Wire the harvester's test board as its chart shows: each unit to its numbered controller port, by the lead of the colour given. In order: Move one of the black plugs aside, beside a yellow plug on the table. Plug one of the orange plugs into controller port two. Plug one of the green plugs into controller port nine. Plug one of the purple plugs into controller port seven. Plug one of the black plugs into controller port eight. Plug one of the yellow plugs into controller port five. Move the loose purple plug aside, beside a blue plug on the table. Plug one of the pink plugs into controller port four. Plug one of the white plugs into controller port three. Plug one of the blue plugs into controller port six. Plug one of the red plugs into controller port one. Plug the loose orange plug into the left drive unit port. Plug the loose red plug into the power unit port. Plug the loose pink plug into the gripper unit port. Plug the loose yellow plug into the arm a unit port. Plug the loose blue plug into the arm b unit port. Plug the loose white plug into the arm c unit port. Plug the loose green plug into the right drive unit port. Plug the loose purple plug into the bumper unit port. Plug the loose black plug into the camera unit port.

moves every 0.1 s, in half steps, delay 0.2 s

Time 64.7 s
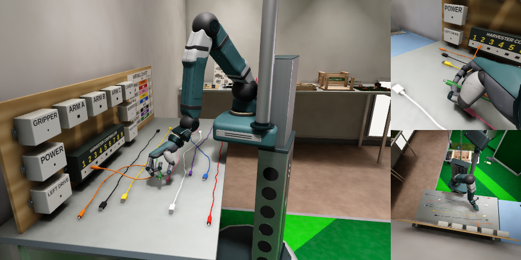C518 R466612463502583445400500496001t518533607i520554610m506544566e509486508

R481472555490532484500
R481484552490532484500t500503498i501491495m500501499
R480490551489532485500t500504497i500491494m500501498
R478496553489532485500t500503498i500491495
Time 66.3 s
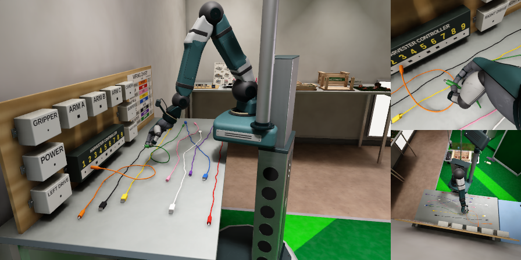C518 R449602507469564429450552569001t518533607i519554610m506544566e515474533

R488500553488534490500t500503498i502491495m500501499
R488498553488536490500i502492495
R488498553488536490500i501491495m500501498
R488500553488534490500t500504497i501491494m500500498
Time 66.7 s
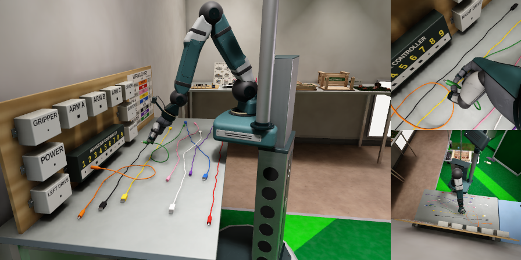C518 R447602516458560432470561573001t518533607i519554610m506544566e515474536

R488500553489534491500i501490494m500500498
R485502554489534491500t500505497
R478506553489534491500
R452520546492526493500
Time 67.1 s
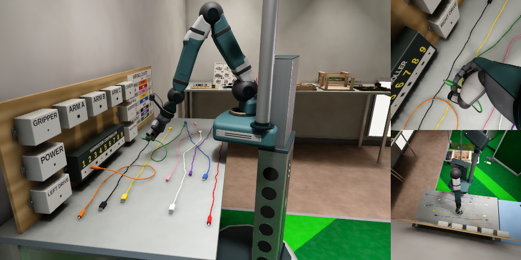C518 R443602528444558441496570572001t518533607i520554610m506545564e515473541

R427532535498516496500m500500499
R424534524
R439526516
R467512511
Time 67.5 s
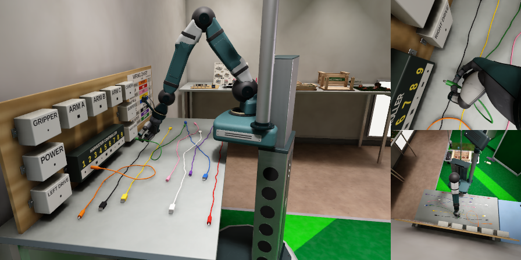C518 R432607535439558447508572569001t517533607i520554610m506545563e507478542

hold
R500500503
Rt500502498i500492495
R497500500500500497500t500503498m500500502
